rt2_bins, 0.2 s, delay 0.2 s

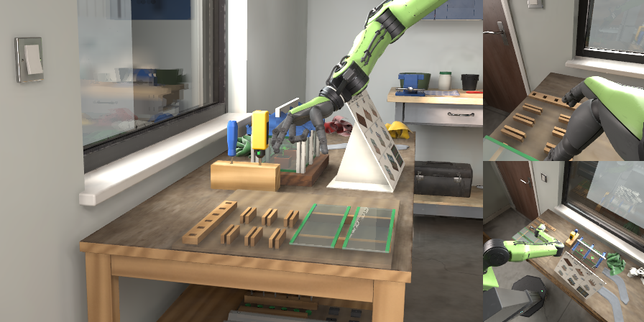R 408 -490 185, 51 20 -84, 39 -92 2, 96, tips 15 -9 124, 24 102 126, 7 102 126, -10 40 66. Base. Camera 1750 226 451, -82 -54 -19, -55 84 0

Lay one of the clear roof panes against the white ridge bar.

0 133 149 141 130 128 122 0 128 128 128 128 128 128 128 128 128 128 128 128 128 128 128
